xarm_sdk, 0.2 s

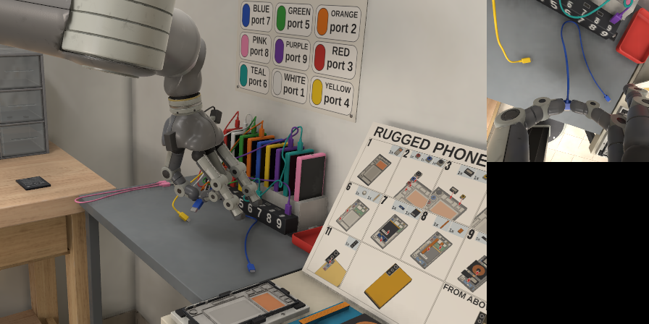R 521 -198 99, 14 -9 -99, 2 -99 10, 7, tips 0 -17 159, 30 105 171, 0 14 160, -30 105 171. Base. Camera -263 -810 473, 80 53 -29, 56 -83 4
arm.set_servo_cartesian([521.1, -197.6, 99.1, 174.4, -8.0, 2.1])
arm.set_gripper_position(40)
arm.move_thumb(0.0, -16.8, 158.5)
arm.move_index(30.3, 105.3, 171.2)
arm.move_middle(0.0, 13.6, 160.4)
arm.move_ring(-30.3, 105.4, 171.4)
base.move(0.0, 0.0, 0.0)

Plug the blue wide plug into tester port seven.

arm.set_servo_cartesian([545.2, -200.2, 106.2, 174.4, -16.8, -1.4])
arm.set_gripper_position(0)
arm.move_thumb(0.0, -4.3, 150.5)
arm.move_index(30.3, 102.8, 172.7)
arm.move_middle(0.0, -5.4, 148.5)
arm.move_ring(-30.3, 104.0, 171.5)
